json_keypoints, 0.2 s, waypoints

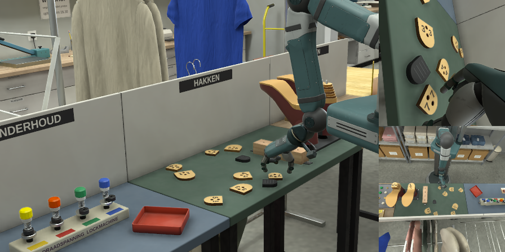R 425 155 830, 37 -25 -90, 58 82 1, 40, tips 15 9 125, 15 85 126, 6 44 74. Base. Camera -924 1005 1440, 89 -36 -28, -39 -92 -4
{"arm": {"points": [381.4, 185.5, 937.3, 407.9, 130.8, 829.5, 442.7, 179.9, 829.9], "thumb": [15.3, 8.9, 124.6], "index": [15.0, 84.5, 125.8], "middle": [6.0, 43.6, 74.1]}, "base": [0.0, 0.0, 0.000]}

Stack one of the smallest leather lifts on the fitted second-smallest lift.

{"arm": {"points": [365.2, 187.3, 928.3, 410.0, 129.1, 828.7, 438.5, 182.0, 828.8], "thumb": [15.4, 8.4, 124.6], "index": [15.0, 84.3, 125.8], "middle": [6.0, 43.6, 74.2]}}
